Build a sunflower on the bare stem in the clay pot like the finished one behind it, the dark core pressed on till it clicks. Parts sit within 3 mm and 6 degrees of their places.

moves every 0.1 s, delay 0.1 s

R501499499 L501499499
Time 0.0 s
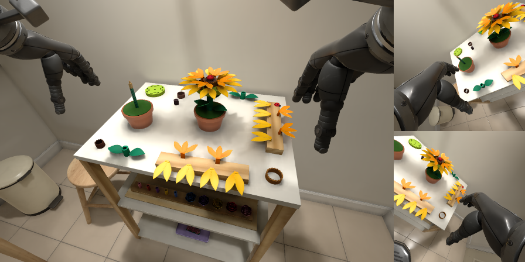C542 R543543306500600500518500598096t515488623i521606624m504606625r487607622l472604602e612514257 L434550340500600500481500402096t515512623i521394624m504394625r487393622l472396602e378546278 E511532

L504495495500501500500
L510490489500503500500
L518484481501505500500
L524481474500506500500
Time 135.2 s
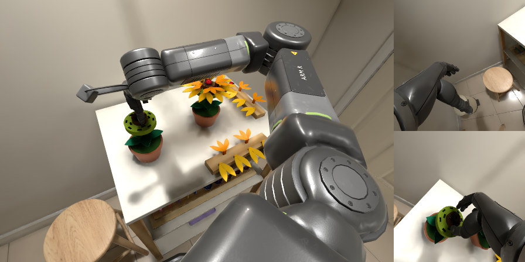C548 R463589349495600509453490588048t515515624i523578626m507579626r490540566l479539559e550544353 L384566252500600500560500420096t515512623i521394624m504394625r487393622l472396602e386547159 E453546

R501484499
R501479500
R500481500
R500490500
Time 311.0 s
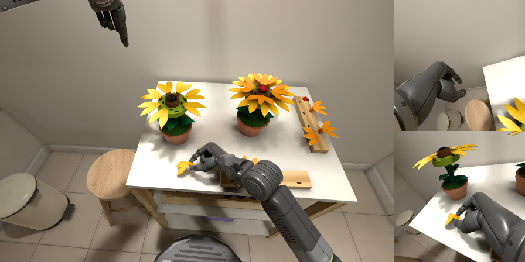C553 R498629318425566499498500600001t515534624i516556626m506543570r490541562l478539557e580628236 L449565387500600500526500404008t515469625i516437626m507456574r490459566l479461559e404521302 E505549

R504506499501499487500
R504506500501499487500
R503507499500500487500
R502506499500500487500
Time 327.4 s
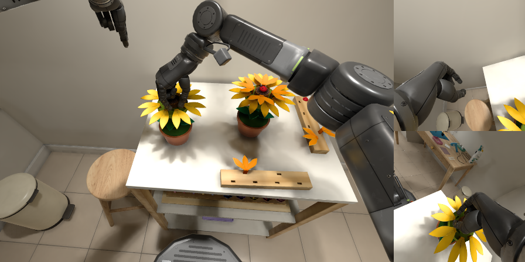C553 R486590344498600494406496466007t515531624i515562626m507544574r491540566l478539560e567553309 L449565387500600500526500404008t515469625i516437626m507456574r490459566l479461559e404521301 E505549

R501482499
R501487499
hold
hold
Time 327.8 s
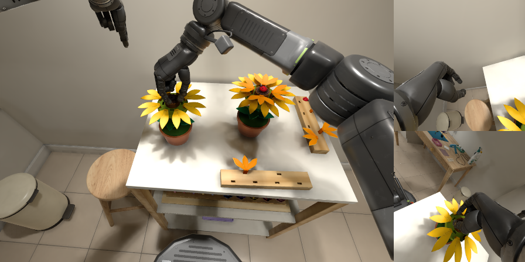C553 R486584344498600494406496466007t515531624i515562626m507544574r491540566l478539560e566551309 L449565387500600500526500404008t515469625i516437626m507456574r490459566l479461559e404521302 E505549

hold
hold
R511493490500498499500t500495500i500505500
R520487482500495498500t500494500i500507500
R524486479502489497500e518490497
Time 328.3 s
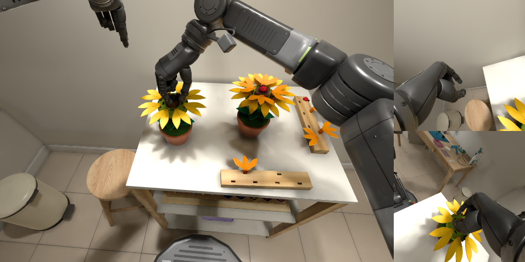C553 R488583342499600494407497465010t515529624i515564626m507544574r491540566l478539560e568550309 L449566387500600500526500404008t515469625i516437626m507456574r490459566l479461559e404521301 E505549

R522490481503484495500t500497500
R519494484503481493500
R516497486503481493500
R515498487503481494500
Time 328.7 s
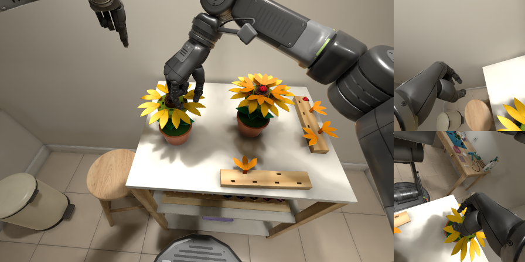C553 R497580335507600498417505445016t515525624i515569626m507544574r491540566l478539560e572547309 L449565387500600500526500404008t515469625i516437626m507456574r490459566l479461559e404521302 E505549

R515499487504481495500
R516500487504480495500
R516500487504480495500
R515501488504480496500e502495499
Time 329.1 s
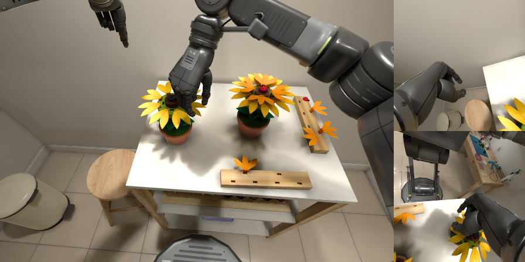C553 R503580331514599507435514425016t515525624i515569626m507544574r491540566l478539560e572545308 L449565387500600500526500404008t515469625i516437626m507456574r490459566l479461559e404521302 E505549

R515502488504481496500e505489498
R516503488504481497500e508485497
R517503488504481497500e509489497
R517503488504480498500e510487496
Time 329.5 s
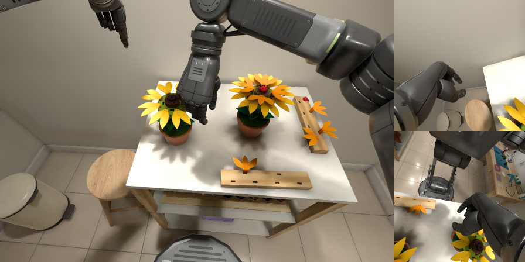C553 R509581327515597517459522411016t515525624i515569626m507544574r491540566l478539560e575542308 L449566387500600500526500404008t515469625i516437626m507456574r490459566l479461559e404521302 E505549

R517505488503480498500e510489496
R516505489503481498500e508493497
R516507489502481498500e508495497
R516506490502480498500e508490496
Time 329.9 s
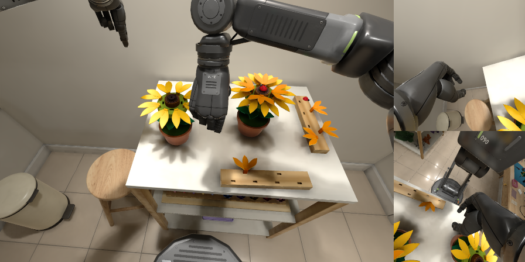C553 R515583323512596526485527405017t515525624i515569626m507544574r491540566l478539560e579537306 L449565387500600500526500404008t515469625i516437626m507456574r490459566l479461559e404521302 E505549

R516507490502480498500e509493496
R516508490501481499500e509494496
R515508491500481499500e509490495
R515509491500481498500e507493496
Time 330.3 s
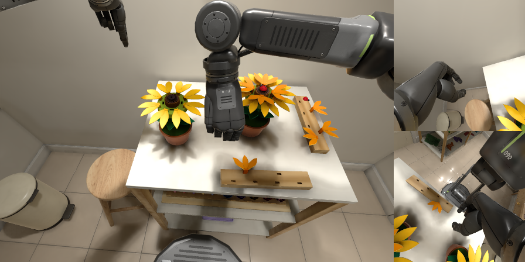C553 R521586319506595530513529405017t515525624i515569626m507544574r491540566l478539560e583534304 L449565387500600500526500404008t515469625i516437625m507456574r490459566l479461559e404521302 E505549

R515510491500481498500e507498497
R514511492500481498500e506499498
R513510493499482498500e503493497
R509506495499488498500e501494498
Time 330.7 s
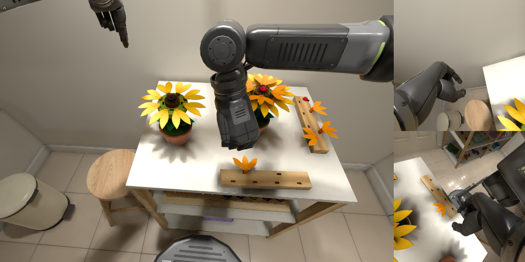C553 R526591316500595531539529412017t515525624i515569626m507544574r491540566l478539560e585532303 L449566387500600500526500404008t515469625i516437626m507456574r490459566l479461559e404521302 E505549

Re500496499
hold
hold
hold
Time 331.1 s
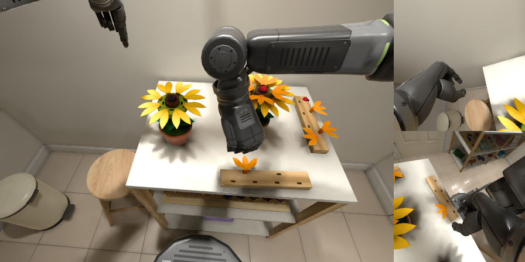C553 R528592316499595530545527415017t515525624i515569626m507544574r491540566l478539560e586530302 L449565387500600500526500404008t515469625i516437626m507456574r490459566l479461559e404521302 E505549

R505505497500493499500
R510510495500485497500e500497499
R512514494499481496500e500492498
R511513494499481496500e498494499
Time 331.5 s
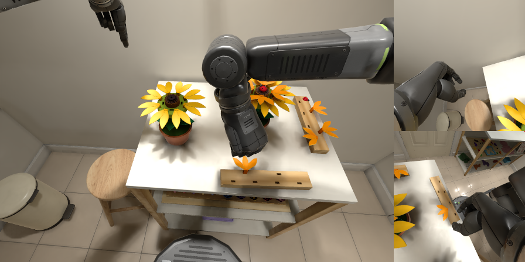C553 R530595315498595530557526422017t515525624i515569626m507544574r491540566l478539560e586530302 L449565387500600500526500404008t515469625i516437626m507456574r490459566l479461559e404521302 E505549

R511513495499481495500e498501501
R510514495499482495500e498505502
R509515496499482494500e496505503
R508515496499481494500e497505503
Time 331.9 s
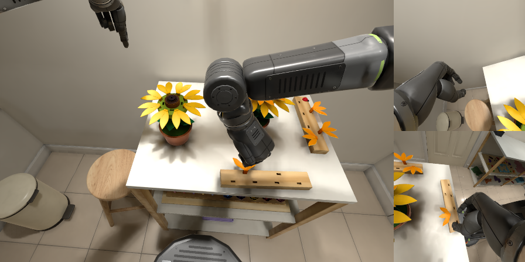C553 R534601313497596528577520439017t515525624i515569626m507544574r491540566l478539560e586530302 L449565387500600500526500404008t515469625i516437626m507456574r490459566l479461559e404521302 E505549

R507514497500481494500e493501503
R507515497500482494500e487493502
R506516497501482493500e486491502
R506517497501482493500e488499504
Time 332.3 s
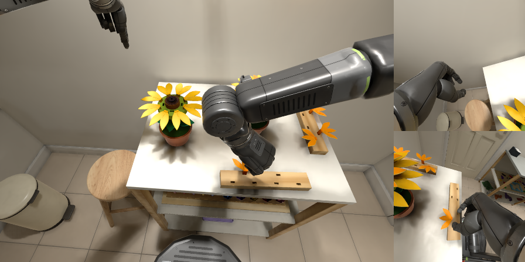C553 R536609312498596527591512461017t515525624i515569626m507544574r491540566l478539560e583530304 L449566387500600500526500404008t515469625i516437626m507456574r490459566l479461559e404521302 E505549

R505517498501482493500
R504514499502483494500
R504520497501485495500
R503516498501488496500e495514505
